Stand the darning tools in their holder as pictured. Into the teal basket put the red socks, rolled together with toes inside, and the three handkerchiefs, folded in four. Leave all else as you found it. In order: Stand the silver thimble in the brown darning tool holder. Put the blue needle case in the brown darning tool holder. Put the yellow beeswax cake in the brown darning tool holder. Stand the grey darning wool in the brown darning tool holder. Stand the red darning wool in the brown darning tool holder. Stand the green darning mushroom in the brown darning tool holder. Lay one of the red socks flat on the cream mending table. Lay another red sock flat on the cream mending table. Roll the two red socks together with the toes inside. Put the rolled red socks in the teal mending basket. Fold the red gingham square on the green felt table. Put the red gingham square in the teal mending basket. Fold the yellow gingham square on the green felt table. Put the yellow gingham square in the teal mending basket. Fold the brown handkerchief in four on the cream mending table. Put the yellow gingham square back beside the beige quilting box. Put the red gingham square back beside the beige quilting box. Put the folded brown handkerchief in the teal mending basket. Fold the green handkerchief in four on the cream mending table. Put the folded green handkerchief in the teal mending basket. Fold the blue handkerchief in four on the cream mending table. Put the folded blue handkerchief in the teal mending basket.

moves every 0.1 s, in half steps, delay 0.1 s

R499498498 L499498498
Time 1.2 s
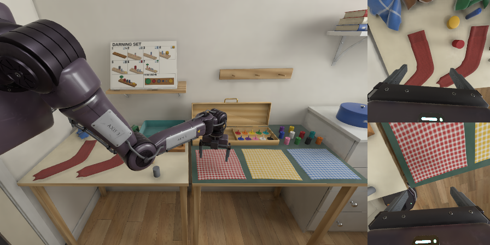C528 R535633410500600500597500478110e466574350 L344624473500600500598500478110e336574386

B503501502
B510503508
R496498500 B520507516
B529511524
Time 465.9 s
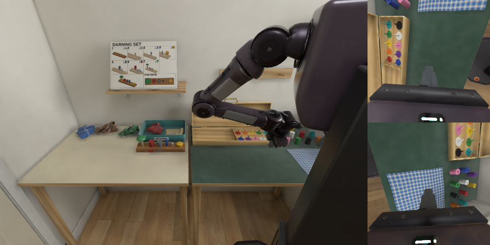C528 R679633435490591541503459591000e665583327 L617633434509591541506540409000e524563411

B524452495
B522455495
B520459495
B518464496
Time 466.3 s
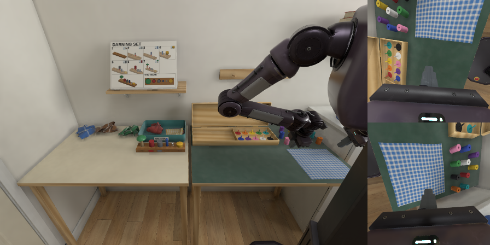C528 R705633433490591541504459591000e689583326 L643633434509591541505540409000e550563412

B516469497
B513474497
B510480498
B508485498
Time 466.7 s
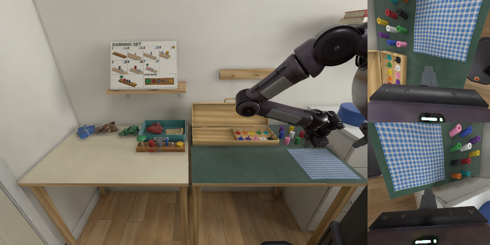C528 R722633432491591541506459591000e705583325 L660633433510591541504540409000e566563413

B505491499
B502496500
hold
hold
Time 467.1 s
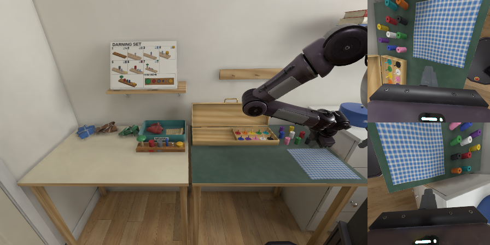C528 R727633432491591541506459591000e710583325 L665633433510591541503540409000e571563413

hold
hold
hold
hold
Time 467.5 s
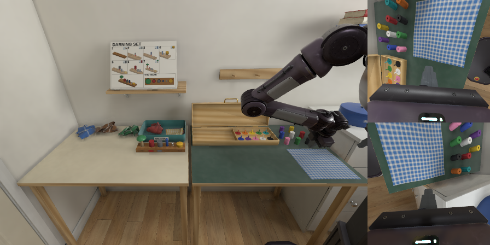C528 R727633432491591541506459591000e710583325 L664633433510591541503540409000e571563413

hold
hold
hold
R499508498e502510503 L501508497e501512497
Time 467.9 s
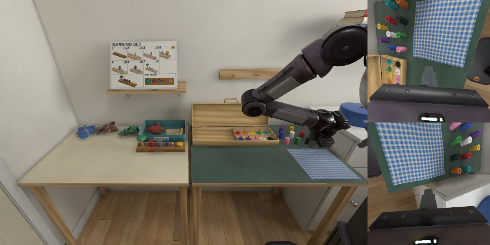C528 R727633432491591541506459591000e710583325 L665633433510591541503540409000e571563413

R501524497e502524503 L501524497e501528497
R501536497e499538503 L501536497e501540497
R502538499e498542504 L501538497e501544497
R499532498e498536504 L501532497e501536497
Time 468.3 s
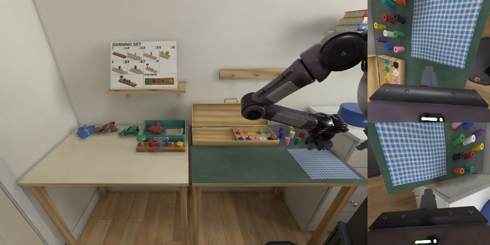C528 R727638432491591541506459591000e710588325 L665638433510591541503540409000e571568413

R499516498e499520503 L499516498e501520497
L498504497
hold
L501500497
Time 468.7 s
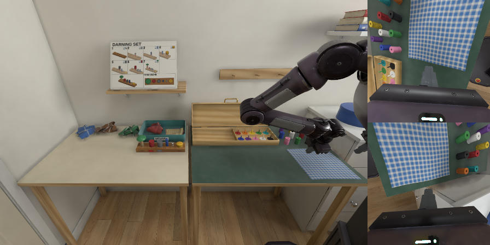C528 R727643432491591541506459591000e710593325 L664643433510591540503540409000e571573413

hold
R499500498500500500540 L501500497500500500540
R495500499497500495540 L505502501497500499540
R487500498491500489540 L505506509492500502540
R479500501486502485540 L505510513489502504540
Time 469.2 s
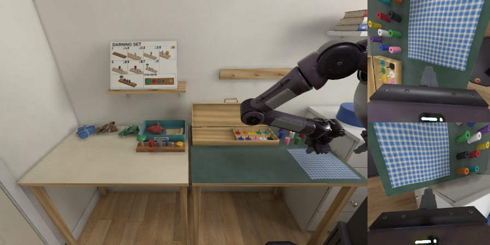C528 R726643432493591540505460592002e711592324 L665643433510591540503540408000e571574411

R474502504485502483537 L502516515486502504540
R473510509482502481500 L500520516484500505540
R476516514480502477500 L499522517484498505527
R483520519479502475500 L500524519482500506500
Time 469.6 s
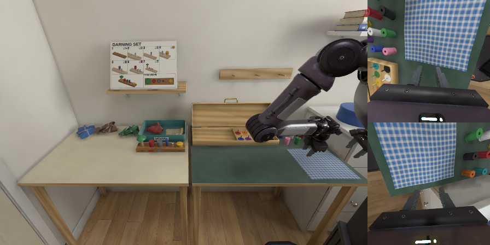C528 R721644433505596529502471596053e722592328 L666647437507595529501529404041e577583392

R489526520479502475500 L501528518481500504500
R493530520479502475500 L503530512481500504500
R499532517478502474500 L502530511482500506500
R504532514480502477500 L500530507482500506500
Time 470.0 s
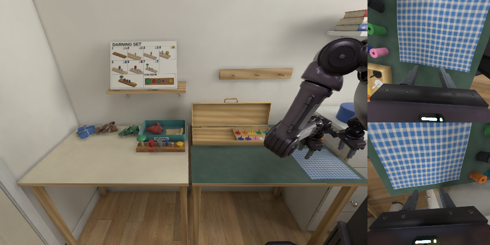C528 R719650438524596513499487599053e729589344 L666653441504599515501515401053e591589379

R505534513483502482500 L500530504481500504500
R505534509491502489500 L501528502486500504500
R506530506 L502526499490502503500
R504528502500500500500 L499522498
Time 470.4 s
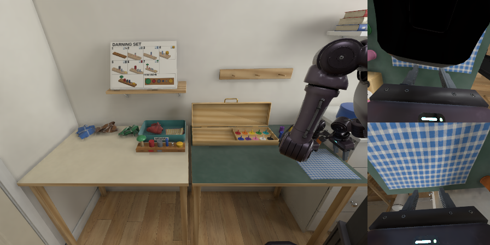C528 R720658441537593500500500600053e728585358 L666660442501600502500502400053e603592378

R503524501 L499518498
R502516499 L499512498
L500504500
hold
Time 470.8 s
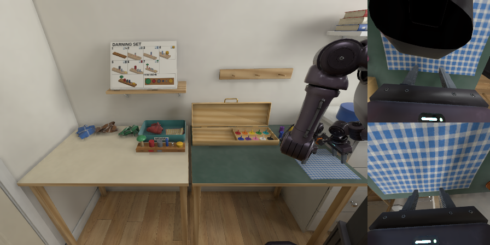C528 R721663442538593500500500600053e727584360 L666664442500600500499500400053e604592379

R501498497
hold
hold
hold
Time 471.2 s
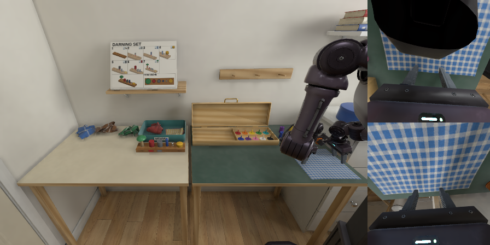C528 R721663442537593500500500600053e727584360 L666664442500600500499500400053e604592379

L501498497
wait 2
R501506497 L501506497
R501514497 L501514497
R499514498 L501514497
R499510498 L501510497
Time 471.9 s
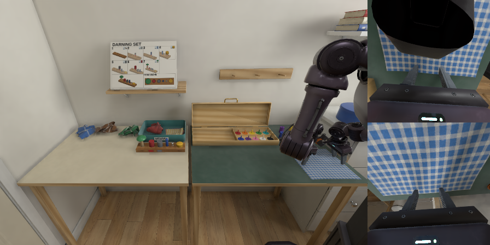C528 R721665442537593500500500600053e726584361 L666666442500600500499500400053e604592380

L501506497
hold
hold
R501500497500500500460 L499500498500500500460
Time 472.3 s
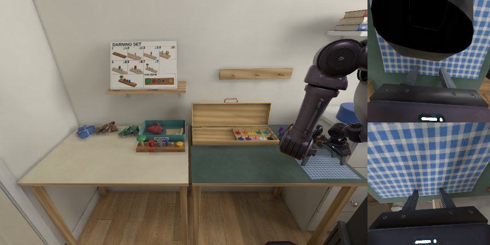C528 R721666442538593500500500600053e726583361 L666667442500600500499500400053e604592381

R501500497500500500460 L499500498500500500460
R501500497500500500460 L499500498500498500460
hold
R501500497500500500460 L501500497500500500460
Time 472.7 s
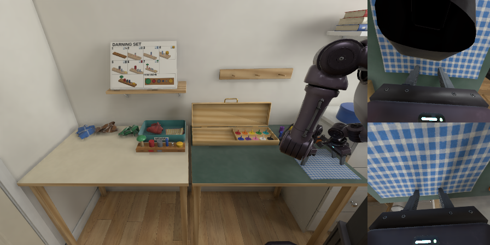C528 R721666442537593500500500600041e726583361 L666667442500600500500500400039e604592380

R501500497500500500467 L501500497500500500468
hold
hold
hold
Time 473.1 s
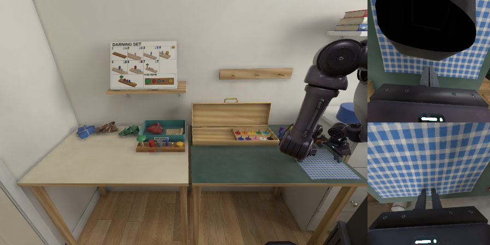C528 R721666442537593500500500600012e726584361 L666667442500600500500500400000e604592380

hold
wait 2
R501496497 L499496498
R501492497500500500540 L499492498500502500540
R499492498500500500540 L502492499500502500540
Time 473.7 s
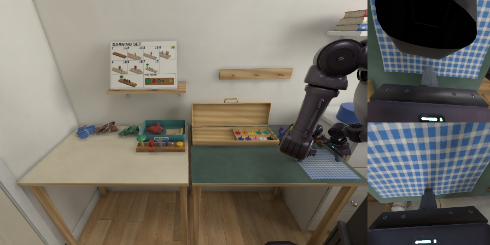C528 R721666442538593500500500600000e726584361 L666667442500600500500500400000e604592380

R499496498500500500540 L502496499500500500540
R499498498500500500540 L499498498500498500540
R500498500502500499540 L499498498500500500540
R500498500502500499540 L501498497500500500535
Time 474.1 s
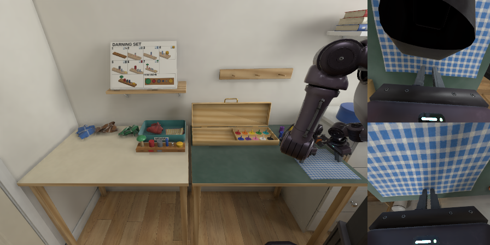C528 R721666442538593500500500600015e726584361 L666666442500600500500500400025e604592380

R501498497500500500531
hold
R499498498
hold
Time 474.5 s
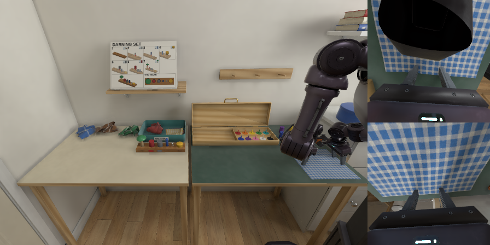C528 R721666442538593500500500600053e726584361 L666666442500600499500499400052e604592380

L499500498
R501502497 L499504498
R501506497 L499506498
R499508498 L500506500
R499506498 L502506499
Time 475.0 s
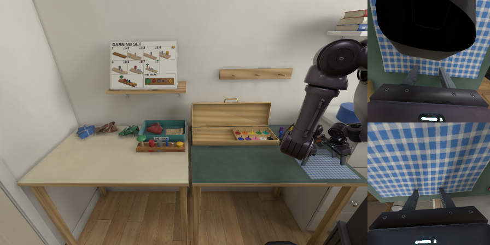C528 R721666442538593500500500600053e726584361 L666667442500600499500499400052e604592380

hold
hold
R499506498501500502460 L501504497500500500460
R499504498501500502460 L501504497500500500460
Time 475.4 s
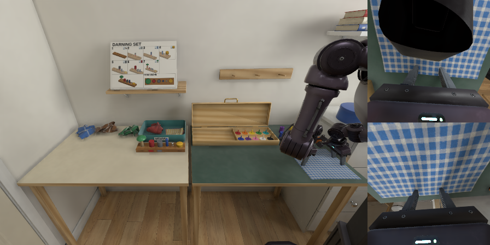C528 R721666442538592500500500600053e726583362 L666667442500600500500500400052e604592381

R501504497500500500460 L501504497500500500460
hold
hold
R500504496500498500462 L500504496500500500460
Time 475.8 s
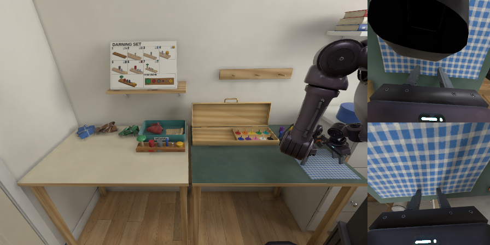C528 R721666442538593500501500600032e726583362 L666667442500600500500500400037e604592381

L498504497500500500470
hold
hold
hold
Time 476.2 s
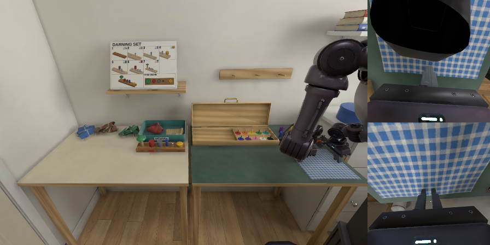C528 R720666442538593500500500600010e726583362 L666667442500600500500500400000e604592380

hold
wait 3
R498504497 L497504499
R495504496 L493504500
R491504496 L488504500
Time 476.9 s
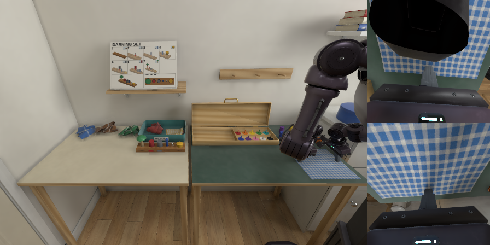C528 R720666442538593500500500600000e726583362 L666667442500600500500500400000e604592380

R486504496 L484504500
R484504496 L484504500
R481504495 L484504500
hold
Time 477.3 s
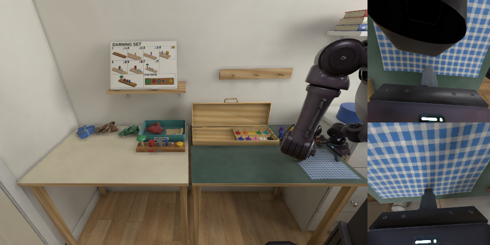C528 R720666442538592500501500600000e725583362 L665667442500600500500500400000e603592379

hold
hold
R489492497 L495498499
R487480498 L493492500
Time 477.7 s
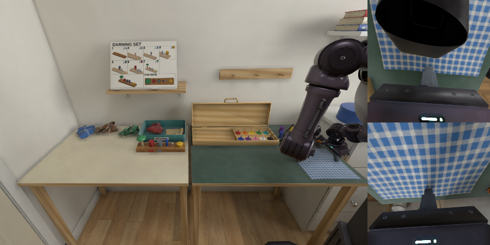C528 R719666442539592500500500600000e725583362 L664667442500600500500500400000e603592379

R488464500500500504500 L484486500
R486460496501500506500 L476484498
R476462495500500512500 L467490496
R465466495500500519500 L467498496
